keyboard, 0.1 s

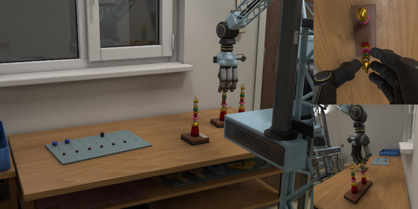R 335 432 1937, -1 100 0, 18 0 -98, 19, tips 0 -22 176, 30 17 178, 0 20 178, -30 18 178. Base. Camera 629, 0 26 97, 100 0 0

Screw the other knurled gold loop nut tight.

> e10 x17 thumb 0 3 -1 index 0 -2 0 middle 0 -2 0 ring 0 -2 0
